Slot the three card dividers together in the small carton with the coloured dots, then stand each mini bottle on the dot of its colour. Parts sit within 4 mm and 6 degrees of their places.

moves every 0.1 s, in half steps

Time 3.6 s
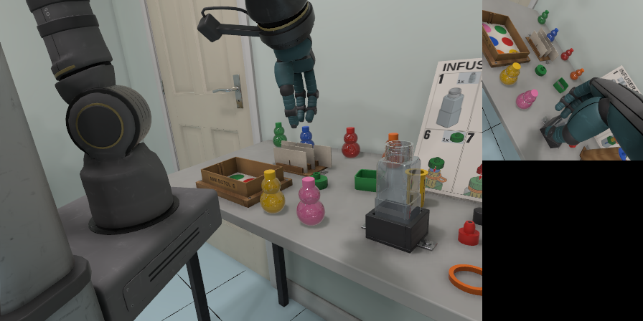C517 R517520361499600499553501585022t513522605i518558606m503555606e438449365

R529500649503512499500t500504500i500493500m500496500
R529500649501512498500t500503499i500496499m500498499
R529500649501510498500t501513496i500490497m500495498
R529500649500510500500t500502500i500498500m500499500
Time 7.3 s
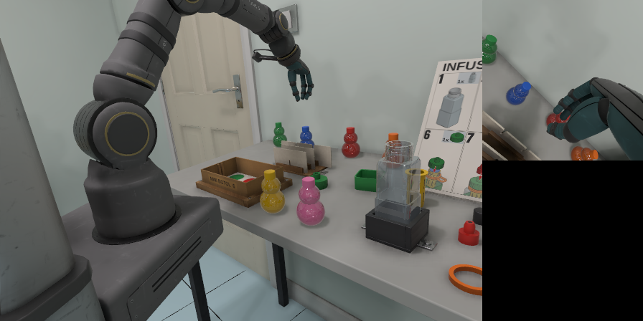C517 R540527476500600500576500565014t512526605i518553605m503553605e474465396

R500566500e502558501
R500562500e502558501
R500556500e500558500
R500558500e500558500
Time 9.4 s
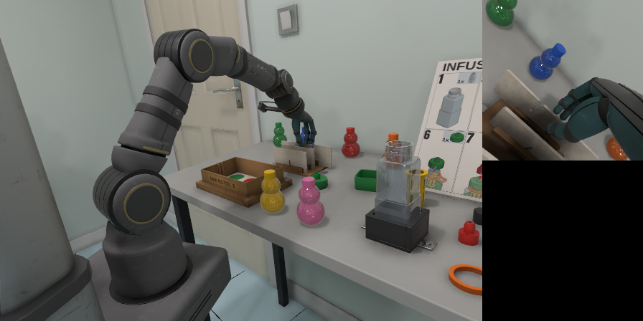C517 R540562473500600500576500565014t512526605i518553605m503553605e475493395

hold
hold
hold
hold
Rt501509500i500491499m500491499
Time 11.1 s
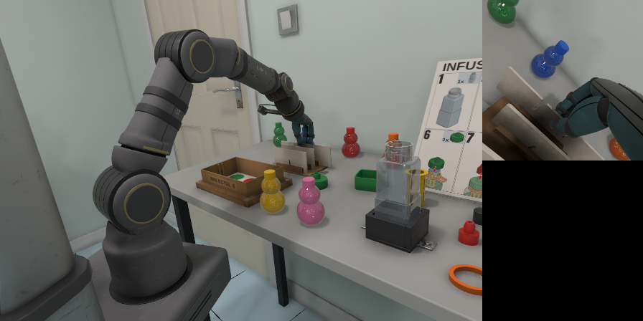C517 R539563473500600500576501565000t513533604i518544604m505544604e475493396

R502450501
R501412498
R495388496
R471380482498500499500
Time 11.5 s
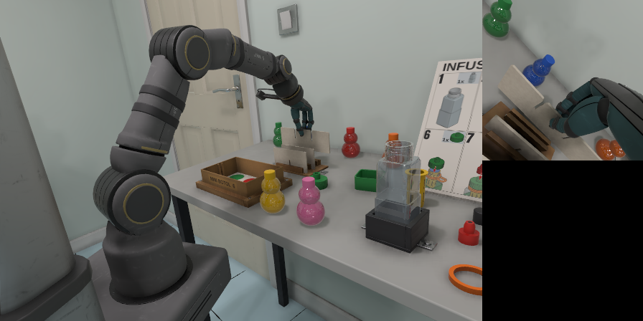C517 R539550473500600500576500565000t513533604i518544605m505544604e473492394

R442390466
R410420450497500497500
R388450436
R373476429496500499500
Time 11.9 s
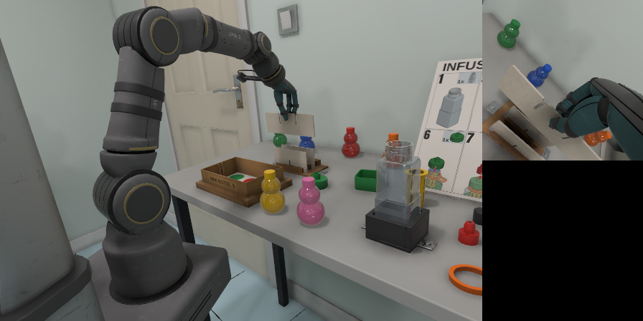C517 R525537465501600499576500565000t513533604i518544605m505544604e462485385

R368490426494500498500
R366498426
R367504424494500498500
R370518425
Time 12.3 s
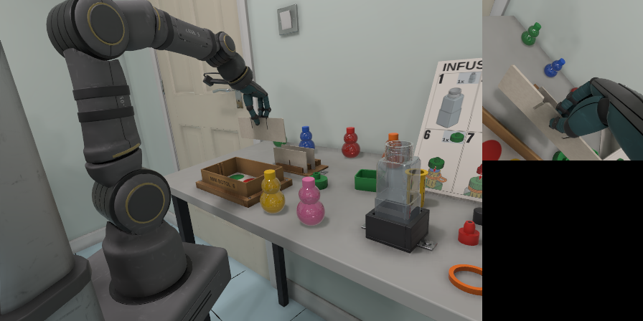C517 R507537455503600497576500565000t513533604i518544605m505544604e445481372

R379534431494500498500
R408554449
R442562466
R472550483
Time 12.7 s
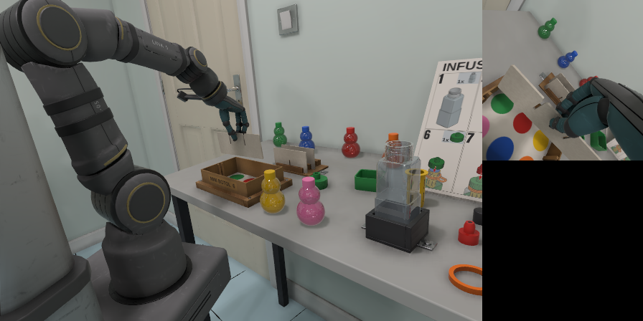C517 R491543445504600495576500565000t513533604i518544605m505544604e434482361

R490530494
hold
hold
hold
hold
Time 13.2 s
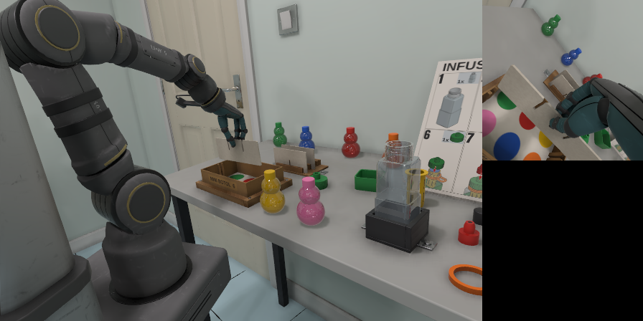C517 R489547445504600495576500565000t513533604i518544605m505544604e433483361

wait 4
R501500503
hold
hold
R502500501
hold
hold
R506508502497496501500
R507514503497490503500
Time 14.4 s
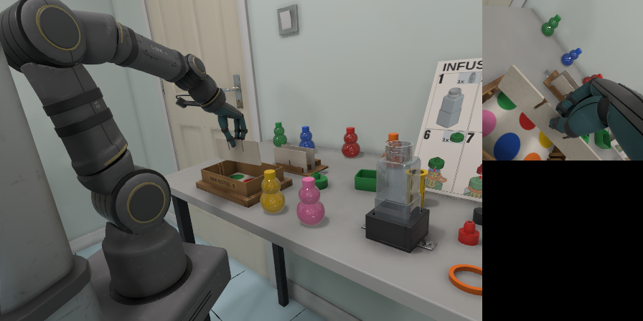C517 R489547445504600495576500565000t513533604i518544605m505544604e434482361

R507514505
R503510503
R502510501499498502500
R502514501
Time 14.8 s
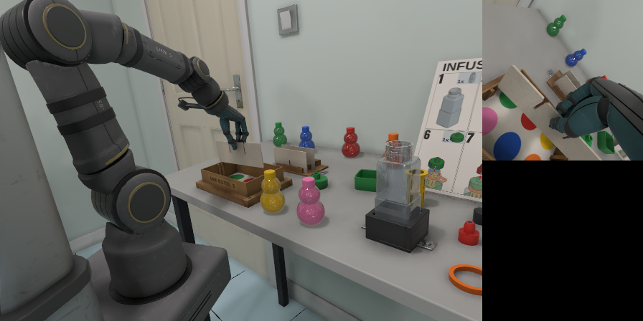C517 R490549445503600493573502568000t513533604i518544605m505544604e435482362

R499516502
R498518506
R498518506
R499522502501498503500
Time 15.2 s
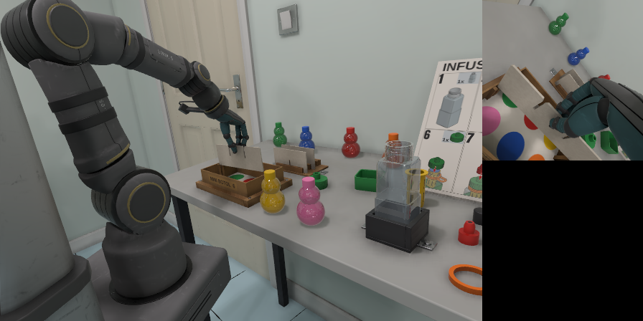C517 R490552446502600493573503568000t513533604i518544605m505544604e436482363

R503530497505498504500
R505538493506500507500
R507544494508500507500
R506548496508500507500
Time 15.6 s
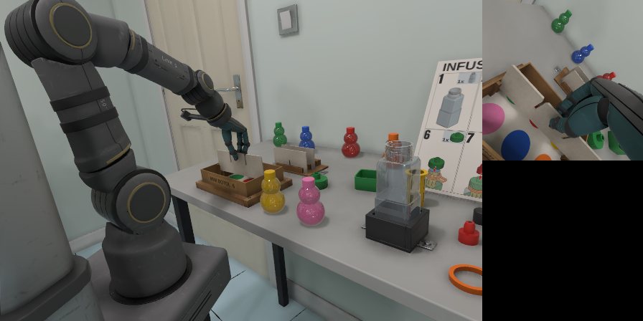C517 R490557445500600496573503568000t513533604i518544605m505544604e437482363

R503544497
R503536499
R501524498
R502514501
